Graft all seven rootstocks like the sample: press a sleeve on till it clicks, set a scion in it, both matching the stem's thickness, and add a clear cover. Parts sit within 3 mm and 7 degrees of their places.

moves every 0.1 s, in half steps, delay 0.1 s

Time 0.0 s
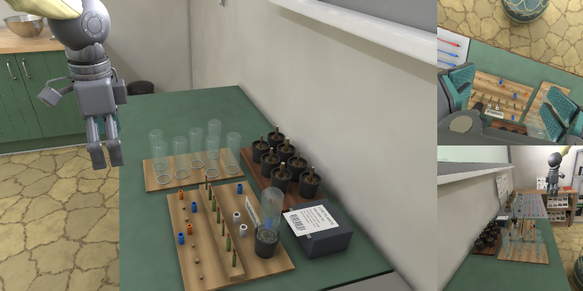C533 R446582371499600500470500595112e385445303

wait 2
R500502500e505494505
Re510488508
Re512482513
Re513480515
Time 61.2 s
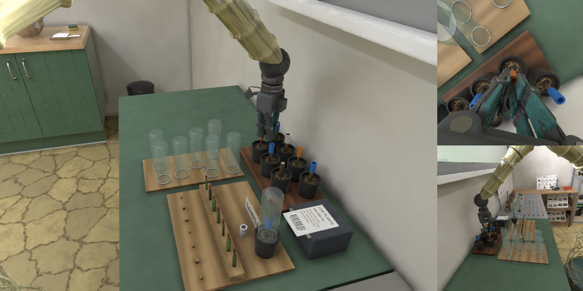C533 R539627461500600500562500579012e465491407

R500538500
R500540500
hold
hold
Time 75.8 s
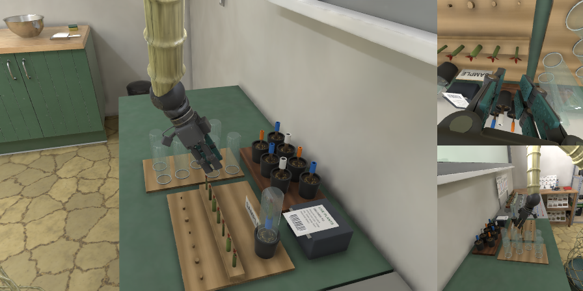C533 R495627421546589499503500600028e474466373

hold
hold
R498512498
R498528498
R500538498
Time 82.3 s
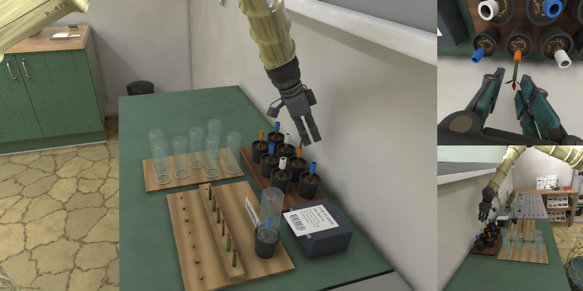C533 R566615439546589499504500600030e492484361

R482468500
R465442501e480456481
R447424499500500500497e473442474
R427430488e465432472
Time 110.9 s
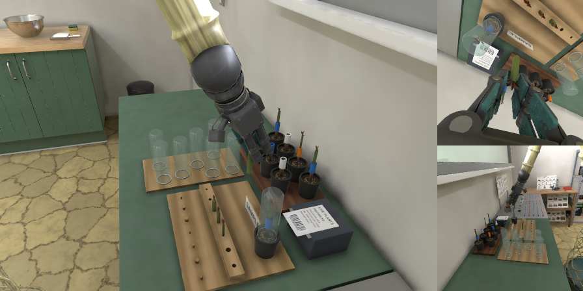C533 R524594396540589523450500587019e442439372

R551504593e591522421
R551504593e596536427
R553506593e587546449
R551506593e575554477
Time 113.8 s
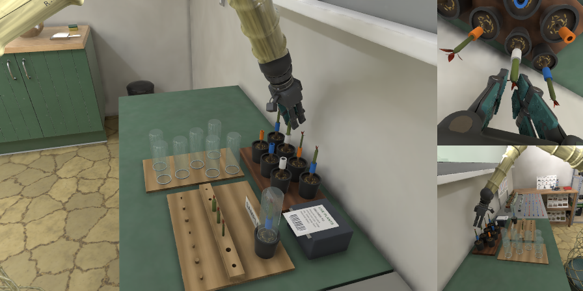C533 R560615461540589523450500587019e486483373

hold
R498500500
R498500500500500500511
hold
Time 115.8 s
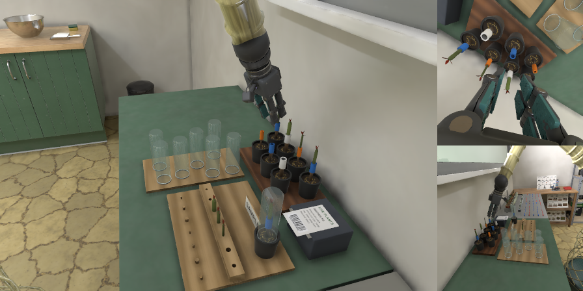C533 R536600442534591525441500580030e476460357

R429546431492480510500e517500450
R430552434492480508500e514504464
R433556432492480508500e512506474
R435554433490480508500e511506480
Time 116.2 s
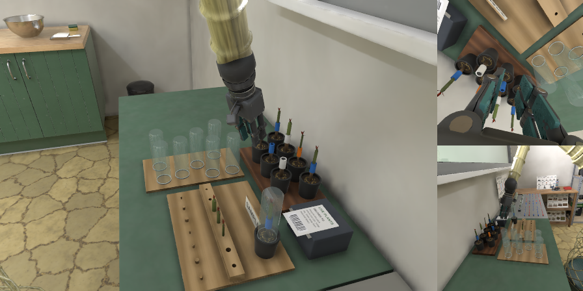C533 R520611425523594524428500569030e479459346

R432552434490480508500e509506488
R432552434492482508500e504504499
R436550437492482507500e500504510
R443546443491484504500e497504522
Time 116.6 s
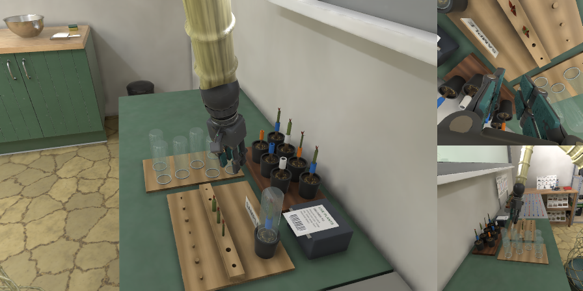C533 R506622410514597521419499558030e478459347

R458534456493488505500e495502523
R473522474495492503500e496502518
R486510487e501504504
Re503502497
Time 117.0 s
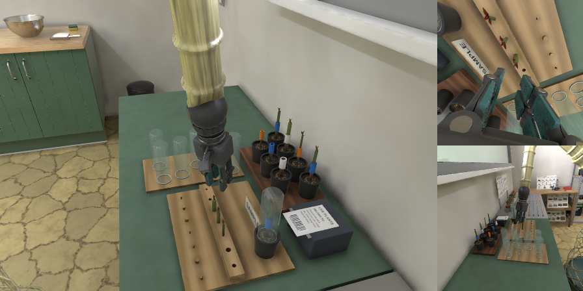C533 R499628403511598518415500553030e477459352

hold
hold
hold
hold
R498510502
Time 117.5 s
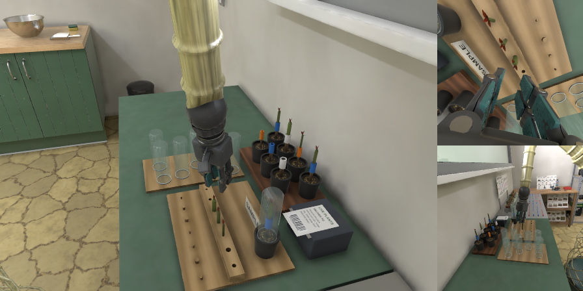C533 R499628403511598518415500553030e477459351

R498520502e480504563
R500524502e457502603
R498522500e440504624
R498520502e448512607
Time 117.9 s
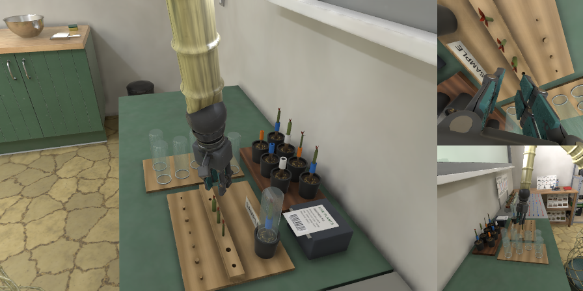C533 R499632403511598518415500553030e472459364

R500520500e467518579
R500524498e479522561
R500532500e480530563
R498538502e484538564
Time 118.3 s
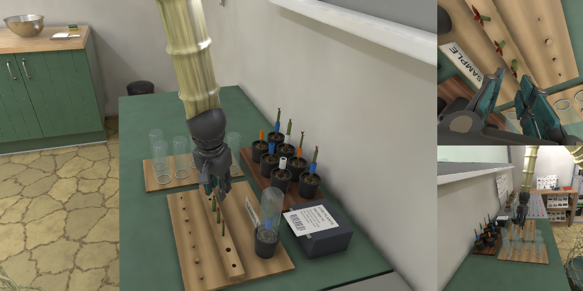C533 R499637403511598518415500553030e463465386

R500528502e490530545
R500514502e494516525
R500506498e497508512
Re499502504
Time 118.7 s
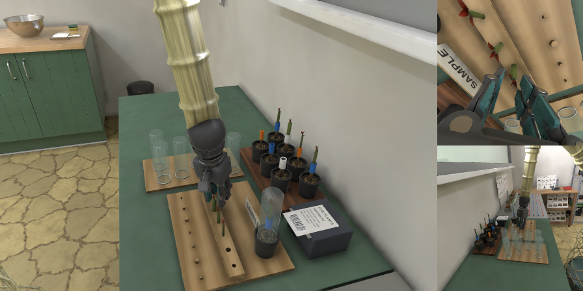C533 R499643404511598518415500553030e462469392

hold
R498498502500500500489
R498500500
hold
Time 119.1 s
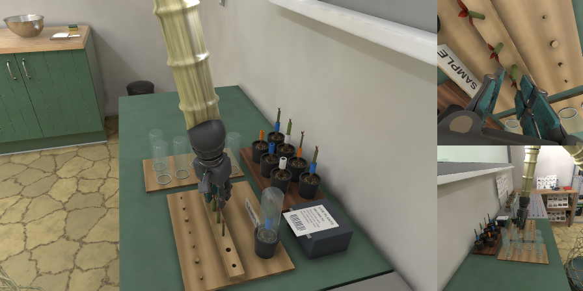C533 R499643404511598518415500553028e462469393

R500500500
hold
hold
R500484500
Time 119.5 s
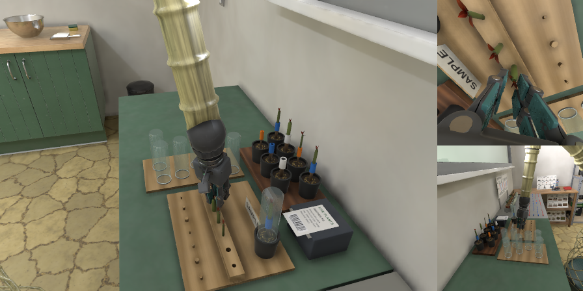C533 R499643404511598518415500553020e462469392

R500466500e505466458
R500444500e507448428
R502430500e484442443
R513420507e436446504
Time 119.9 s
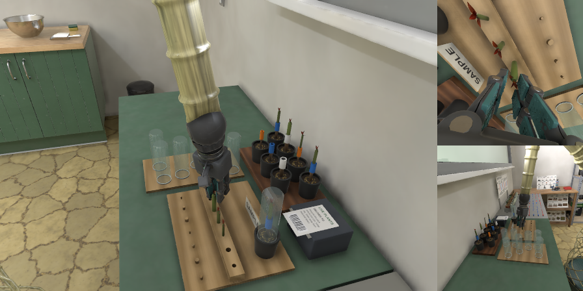C533 R499636404511598518415500553020e463463384

R527416516e408458547
R545422528e405480571
R568438535e426508578
R587456543e456528570
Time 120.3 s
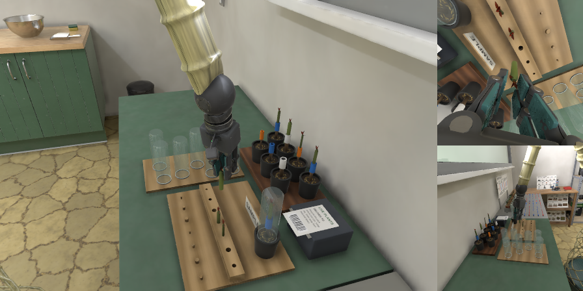C533 R505618407511598518415500553020e447453390

R594470547e486540556
R596474549e503544544
R595474551e515546536
R594478549e522546529
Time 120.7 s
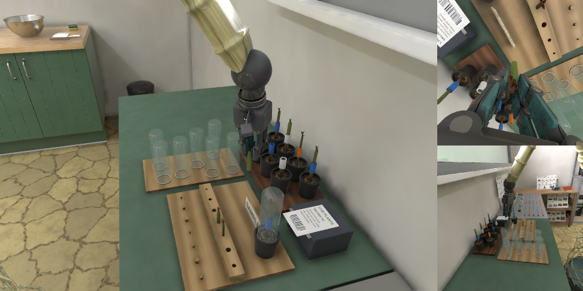C533 R528610418510598518415499553020e442464405

R592484547e530548521
R579492540e532544513
R552502526e525532507
R526506514e518520504
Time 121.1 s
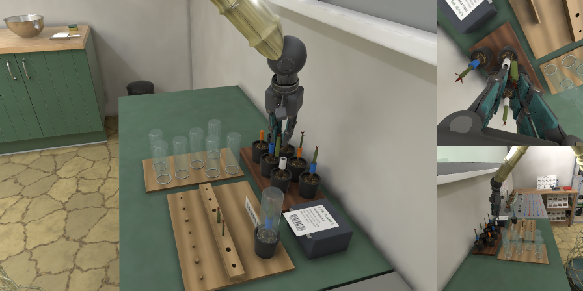C533 R546607428510598518415500553020e448473409

R509504506e508508500
hold
hold
R500506500
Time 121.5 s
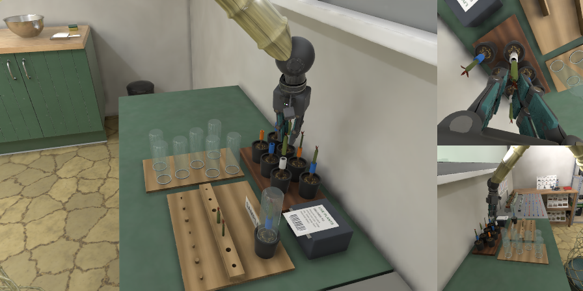C533 R548608429511598518415500553020e449475409

R502514500
R502518500
R500518500
R498520500
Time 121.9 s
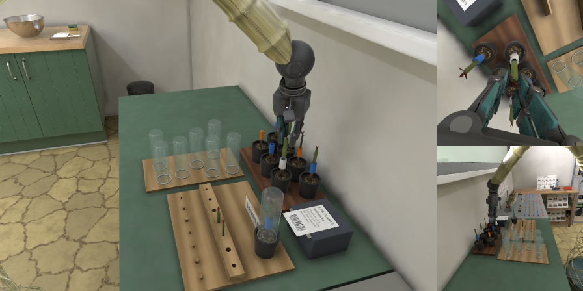C533 R549611429511598518415500553020e450476409

R500520500
R500518500
R500514500
hold
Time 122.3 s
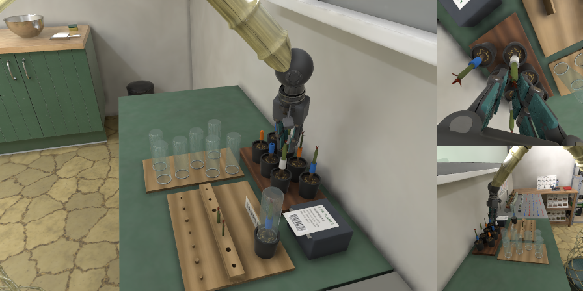C533 R549615429511598518415500553020e452478410

hold
R498500502500500500513
hold
R500500500
